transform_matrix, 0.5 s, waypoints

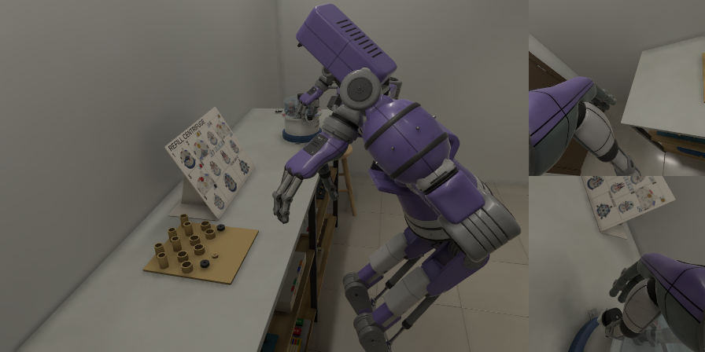R 210 -684 139, 9 -24 -97, 92 39 -1, 38, tips 8 15 125, 24 68 126, 6 67 125, -10 40 66. L 330 398 341, 0 0 -100, -92 -39 0, 96, tips 15 12 123, 21 -106 124, 4 -106 125, -13 -107 122. Base. Camera 393 1045 731, 2 -89 -45, -100 2 -7
right matrix: -0.380 0.920 0.095 0.210 0.889 0.392 -0.236 -0.684 -0.254 -0.005 -0.967 0.139; gripper: 0.038; thumb: 0.008 0.015 0.125; index: 0.024 0.068 0.126; middle: 0.006 0.067 0.125; ring: -0.010 0.040 0.066
left matrix: 0.390 -0.921 -0.002 0.330 -0.921 -0.390 0.001 0.398 -0.001 0.001 -1.000 0.341; gripper: 0.096; thumb: 0.015 0.012 0.123; index: 0.021 -0.106 0.124; middle: 0.004 -0.106 0.125; ring: -0.013 -0.107 0.122
base: 0.000 0.000 0.000

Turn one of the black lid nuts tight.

right matrix: -0.380 0.919 0.101 0.183 0.889 0.394 -0.234 -0.712 -0.255 0.001 -0.967 0.141; gripper: 0.020; thumb: 0.016 0.026 0.124; index: 0.024 0.068 0.125; middle: 0.006 0.068 0.125
left matrix: 0.389 -0.921 -0.001 0.330 -0.921 -0.389 -0.001 0.400 0.001 0.001 -1.000 0.340
base: 0.000 0.001 0.001
